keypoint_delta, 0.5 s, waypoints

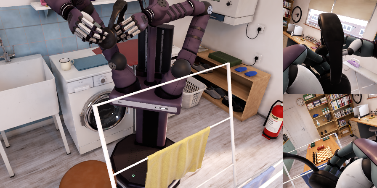R -132 242 792, 85 52 -5, 0 -11 -99, 27, tips 15 19 140, 20 60 141, 4 62 140, -13 60 136, -27 58 121. L -107 272 913, -85 49 -17, -4 27 96, 32, tips 15 -11 140, 21 -58 141, 4 -57 141, -13 -58 137, -27 -59 121. Camera 1667, 1 54 84, 100 -1 0

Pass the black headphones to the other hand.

R501499500499499485499502514t502518496i500489496m500496498r500497499 L500500501500495481498506518t502461490i498519492m501510495r500505498l500504500
